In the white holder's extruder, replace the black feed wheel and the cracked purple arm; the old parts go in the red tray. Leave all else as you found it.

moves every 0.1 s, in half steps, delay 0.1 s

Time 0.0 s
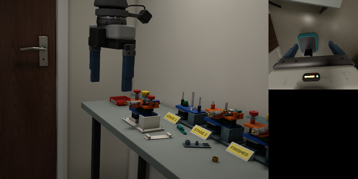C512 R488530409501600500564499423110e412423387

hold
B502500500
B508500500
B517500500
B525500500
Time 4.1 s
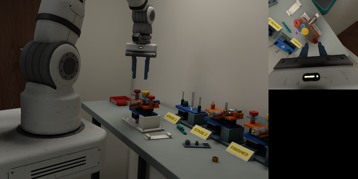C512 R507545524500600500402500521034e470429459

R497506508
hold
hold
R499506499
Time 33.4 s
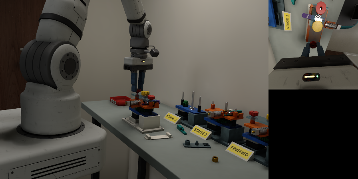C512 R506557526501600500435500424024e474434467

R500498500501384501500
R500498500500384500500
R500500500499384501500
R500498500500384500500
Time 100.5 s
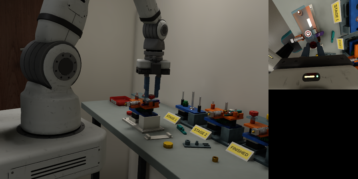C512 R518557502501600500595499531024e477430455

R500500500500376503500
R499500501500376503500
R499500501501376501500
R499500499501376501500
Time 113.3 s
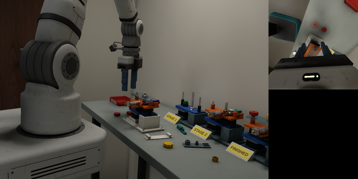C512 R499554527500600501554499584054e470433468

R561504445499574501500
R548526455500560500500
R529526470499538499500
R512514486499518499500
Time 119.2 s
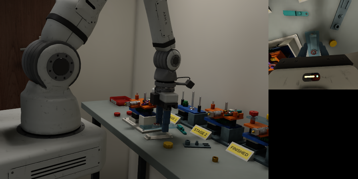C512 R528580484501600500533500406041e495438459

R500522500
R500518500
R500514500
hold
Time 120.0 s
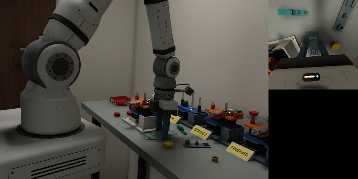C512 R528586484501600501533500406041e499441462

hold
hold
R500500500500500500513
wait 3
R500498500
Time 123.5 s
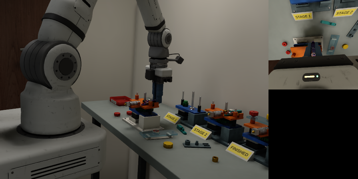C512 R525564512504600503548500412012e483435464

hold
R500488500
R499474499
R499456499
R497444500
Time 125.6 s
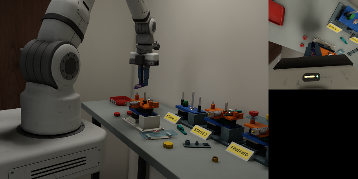C512 R511555545503600501588498452011e477440478

R456538611501446501500
R456538611500446500500
R456538611499444501500
R457538609500444503500
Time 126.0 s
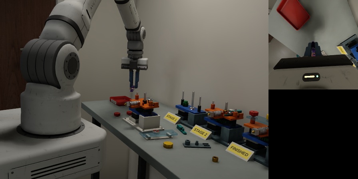C512 R501562568502600501599498490011e475453494

R457538609500446503500
R459538608501448501500
R460538601501450501500
R470538578501462501500
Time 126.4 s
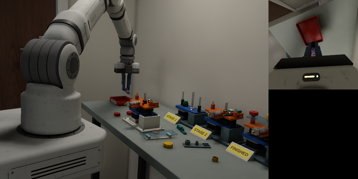C512 R492570591500600500596500530011e472471510

R482536553501474501500
R492522527
R498508507
R500498500501500499500
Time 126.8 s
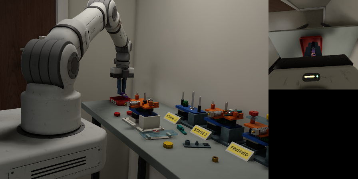C512 R487577603500600500587500549011e470487518

hold
R500500500
R501500499
R506504495501504501500
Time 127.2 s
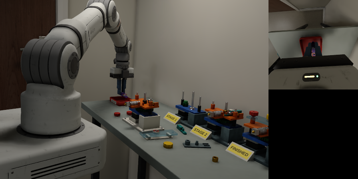C512 R487577603500600500587500549011e470486518

R507510490501506501500
R506516492
R501522499
R500526500
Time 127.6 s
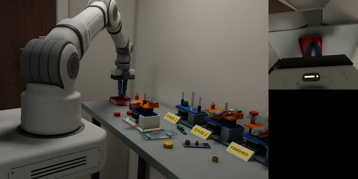C512 R488579602499600501588500547011e471486517

R500526500
R499518499
R500512500
R500506500
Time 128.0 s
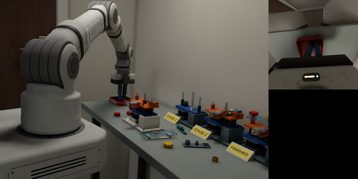C512 R488585602500600501588500547011e471488518

hold
hold
R500500500500500500500
hold
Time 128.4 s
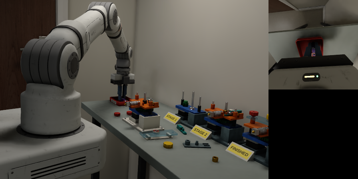C512 R488585602500600500588500547011e471489519

hold
hold
R500500500500500500513
hold
hold
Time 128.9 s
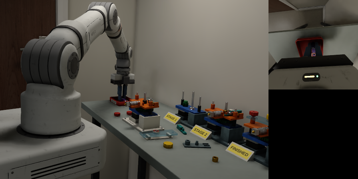C512 R488585602500600500588500547017e471489519

hold
hold
R501488499501500501500
R502474496
R509466480
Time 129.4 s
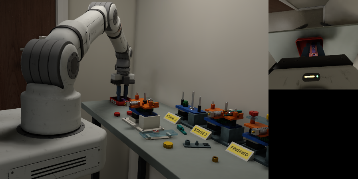C512 R488584602500600500588500547024e471488519

R518472461500500500508
R524488455499498499500
R519504462
R512512478
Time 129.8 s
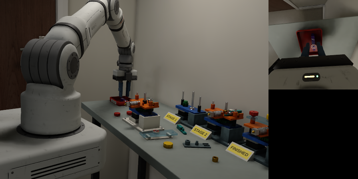C512 R492579596500600501588500547030e472479514

R505506490
hold
hold
hold
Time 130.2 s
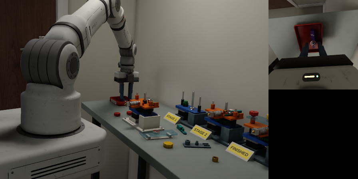C512 R493580593500600500588500547032e473478513

hold
R499512501499502501500
R497524503
R497524503500502500500
R499512501
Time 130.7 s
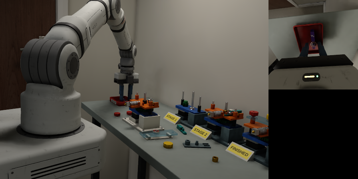C512 R493583593500600499588501547032e474480514

hold
R501502499
R500502500500500500468
R500500500
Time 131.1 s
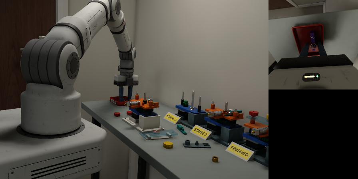C512 R493585593500600500589500546032e473481515

hold
hold
hold
hold
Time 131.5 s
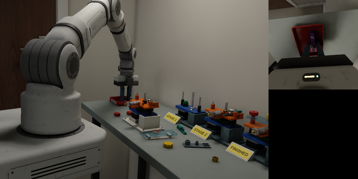C512 R493585593500600500589500546021e473481515

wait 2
R500498500500472500500
R500496500500454500500
R500496500500488500500
R499496499500538500500
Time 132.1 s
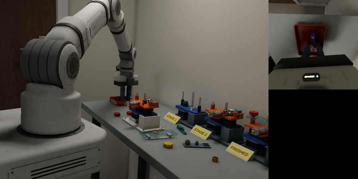C512 R493585593500600500580500561021e473481515

R499498499500562500500
R500498500500558500500
R500498500500512500500
R500498500500464500500
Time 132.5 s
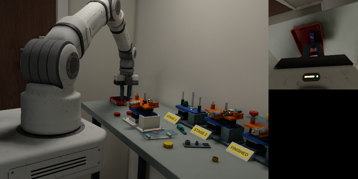C512 R493584593500600500595500531021e473480515

R500498500500438500500
R500500500500442500500
R500500500500486500500
R499498499500536500500
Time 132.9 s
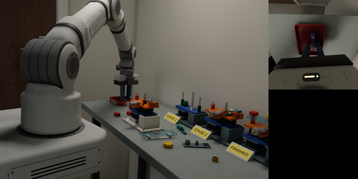C512 R493584593500600500580500560021e473481515

R500498500500562500500
R500498500500558500500
R500500500500514500500
R500498500500464500500
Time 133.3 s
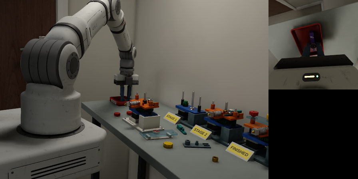C512 R493584593500600500596500529021e473480515

R500498500500438500500
R500498500500442500500
R499500499500486500500
R499498499500536500500
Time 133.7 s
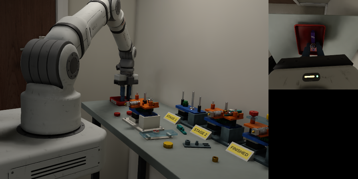C512 R493584593500600500580500560021e473480515

R500498500500562500500
R500498500500558500500
R500500500500514500500
R500498500500464500500
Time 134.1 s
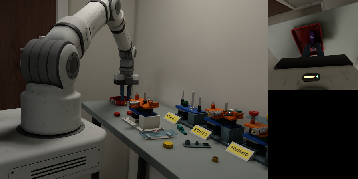C512 R493584593500600500595500531021e473480514

R500498500500438500500
R500498500500442500500
R500500500500486500500
R500500500500536500500
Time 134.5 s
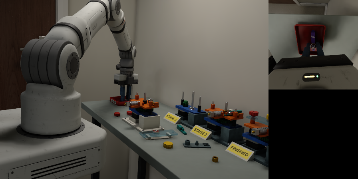C512 R493583593500600500580500560021e473480515

R501498499500562500500
R500498497500558500500
R499498499500514500500
R499498501500464500500
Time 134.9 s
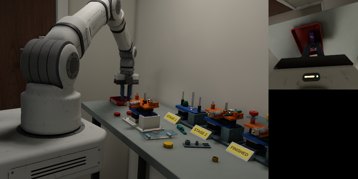C512 R493583593500600500595500531021e474480514

R500498500500438500500
R500500500500438500500
R500500500501460501500
hold
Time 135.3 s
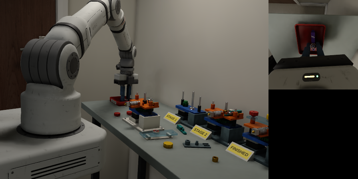C512 R493583593500600500579500561021e473480514

R501498499500498500500
hold
hold
R500500500500526500500
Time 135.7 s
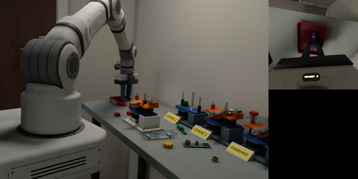C512 R493583593500600500575500566021e474480514

R500498500500554500500
R500498500499566499500
R500498500499558499500
R497500500500512500500
